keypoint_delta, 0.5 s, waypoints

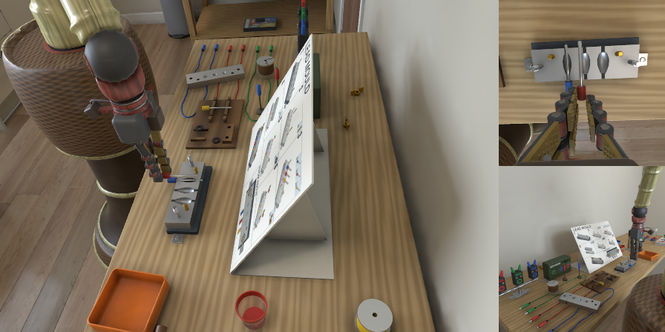R -255 585 581, 0 100 2, -10 2 -99, 11. Camera 672, -7 71 70, 99 10 0

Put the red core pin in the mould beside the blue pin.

R499513495499500487502499509
